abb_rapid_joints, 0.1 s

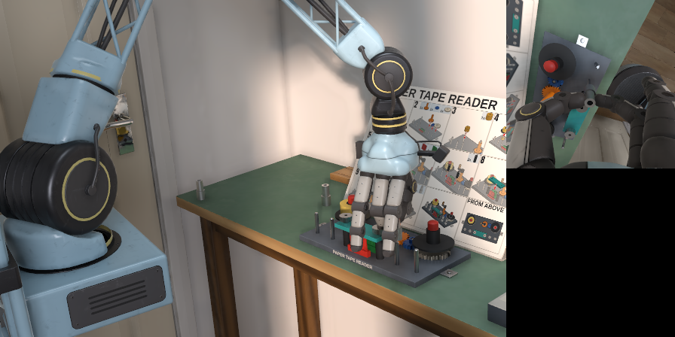R joints -28 34 -42 117 32 41 118, 626 -69 96, -1 -3 -100, -88 -47 2, 11, tips 0 -20 158, 30 97 176, 0 15 160, -30 94 177. Torso joints 459. Base. Camera -125 -1006 621, 43 85 -32, 87 -48 -9
MoveAbsJ [-27.9,34.4,-42.4,117.0,32.2,41.0,117.6], vmax, fine, tool0;
g_MoveTo 11.4;
Set_thumb [0.0,-19.5,157.5];
Set_index [30.3,97.1,175.7];
Set_middle [0.0,15.2,159.7];
Set_ring [-30.3,94.5,176.6];
Set_torso [458.9];
Set_base [0.0,0.0,0.0];

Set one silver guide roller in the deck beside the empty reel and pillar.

MoveAbsJ [-27.7,34.8,-42.0,117.0,32.6,40.5,117.4], vmax, fine, tool0;
g_MoveTo 0.0;
Set_thumb [0.0,-15.5,155.3];
Set_index [30.3,97.7,175.3];
Set_middle [0.0,8.2,156.4];
Set_ring [-30.3,94.1,176.8];
